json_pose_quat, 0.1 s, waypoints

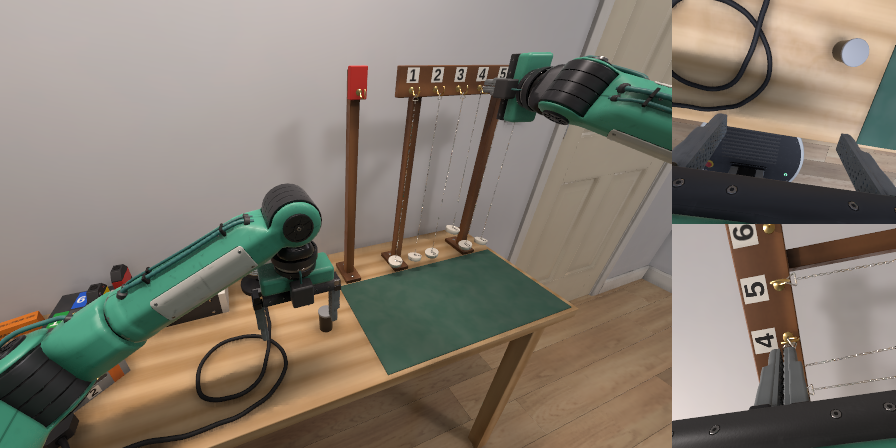R 661 -575 479, 98 -22 -3, -3 0 -100, 2. L 492 -96 133, 0 0 -100, 0 -100 0, 110. Camera 139 -34 525, 82 -30 -49, -34 -94 0
{"right": {"position": [0.661, -0.575, 0.479], "rotation": [0.436, -0.449, 0.557, -0.546], "gripper": 0.002}, "left": {"position": [0.492, -0.096, 0.133], "rotation": [0.001, -1.000, -0.001, 0.001], "gripper": 0.110}}

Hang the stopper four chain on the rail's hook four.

{"right": {"position": [0.662, -0.575, 0.451], "rotation": [0.436, -0.450, 0.557, -0.545], "gripper": 0.005}, "left": {"position": [0.492, -0.097, 0.132]}}
